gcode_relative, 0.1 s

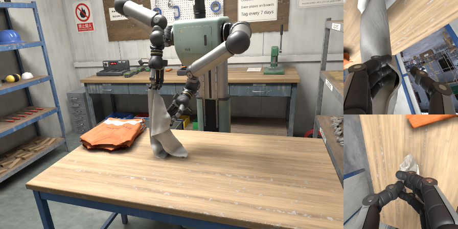R 524 -56 1154, 31 1 -95, -93 -22 -30, 0, tips 0 -3 142, 23 0 143, 0 14 149, -23 0 143. L 533 28 992, 80 -18 -58, 45 81 38, 36, tips 0 28 145, 23 -26 147, 0 -26 147, -23 -26 147. Base. Camera 1579 657 1449, -81 -48 -33, -49 87 -8

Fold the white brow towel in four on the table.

T1 G91 G1 X1.0 Y-1.1 Z4.0
T2 G91 G1 X0.5 Y-0.1 Z4.8 A0.0 B0.0 C0.0 S35.9
